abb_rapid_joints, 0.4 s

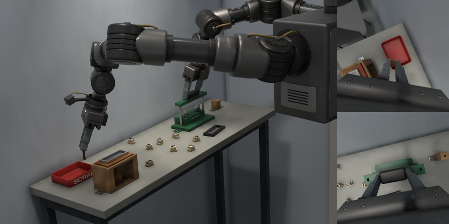R joints 100 -5 -108 63 -67 2 -32, 658 18 124, 32 7 -95, 21 -98 0, 67. L joints 112 56 -127 89 -73 -10 5, 547 572 110, 17 34 -92, 90 -44 0, 14. Torso joints 740. Camera -863 1384 712, 74 -60 -31, -65 -76 -7
T_ROB_R: MoveAbsJ [100.3,-5.2,-108.3,63.1,-66.8,1.7,-31.6], vmax, fine, tool0;
T_ROB_R: g_MoveTo 67.4;
T_ROB_L: MoveAbsJ [111.9,55.6,-127.4,88.9,-73.3,-9.8,5.3], vmax, fine, tool0;
T_ROB_L: g_MoveTo 14.3;
Set_torso [740.4];

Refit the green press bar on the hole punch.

T_ROB_R: MoveAbsJ [99.3,-5.1,-108.7,63.3,-66.1,0.8,-31.5], vmax, fine, tool0;
T_ROB_R: g_MoveTo 57.6;
T_ROB_L: MoveAbsJ [112.0,55.7,-127.4,89.0,-73.4,-9.9,5.3], vmax, fine, tool0;
T_ROB_L: g_MoveTo 0.4;
